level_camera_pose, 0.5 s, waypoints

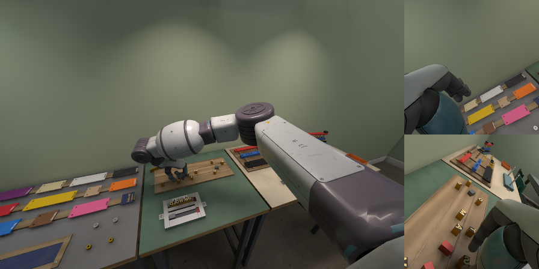R -125 544 512, 4 100 1, 96 -4 27, 13, tips 22 35 153, 23 81 155, 8 54 92. L -508 118 181, 0 100 0, 35 0 -94, 119, tips 22 14 152, 30 -130 154, 6 -130 154. Camera 596, 0 48 88, 100 0 0
R469636378504600501596496527013t500500500i500500500m500500500 L373530295500600500535500406119t500500500i500500500m500500500

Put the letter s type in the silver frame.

R469640378504600502596496528013t500499500 L373529295500600500535500406119
